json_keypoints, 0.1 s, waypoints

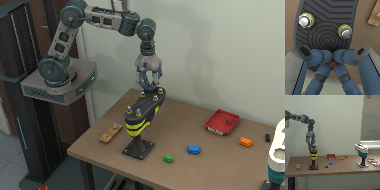R 542 -26 220, 0 0 -100, -83 56 1, 10, tips 0 -14 157, 15 0 157, 0 15 157, -15 0 157. Base. Camera 1162 -1353 1157, -37 74 -56, 91 41 -5
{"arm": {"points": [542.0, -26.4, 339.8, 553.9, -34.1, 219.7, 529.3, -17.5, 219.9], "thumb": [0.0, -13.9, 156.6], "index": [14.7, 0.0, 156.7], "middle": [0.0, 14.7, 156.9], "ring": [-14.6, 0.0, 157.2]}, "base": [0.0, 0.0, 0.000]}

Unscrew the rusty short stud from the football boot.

{"arm": {"points": [541.4, -25.8, 338.9, 550.6, -27.3, 218.8, 530.9, -23.6, 219.0], "thumb": [0.0, -2.9, 150.6], "index": [-2.3, 0.0, 146.7], "middle": [0.0, -3.3, 146.9], "ring": [3.4, 0.0, 147.2]}, "base": [0.0, 0.0, -0.001]}
